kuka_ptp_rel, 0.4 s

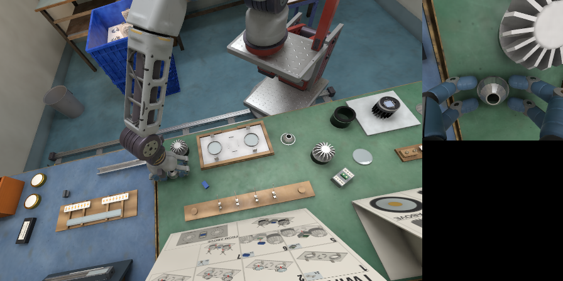R joints -6 54 85 0 41 -135, 920 63 -2, -1 0 -100, -78 63 0, 42, tips 18 -28 130, 18 30 130, -18 29 130, -18 -30 130. Torso joints 412. Base. Camera 926 407 655, -25 -43 -87, -66 73 -17

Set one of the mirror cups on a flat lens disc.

PTP_REL {A1 0.00, A2 -0.07, A3 -0.03, A4 0.00, A5 0.10, A6 0.00}
GRIP(30.2)
SET_thumb({thumb_x 0.0, thumb_y 1.2, thumb_z 0.0})
SET_index({index_x 0.0, index_y -5.0, index_z -0.1})
SET_middle({middle_x 0.0, middle_y -5.1, middle_z -0.1})
SET_ring({ring_x 0.0, ring_y 4.0, ring_z -0.1})
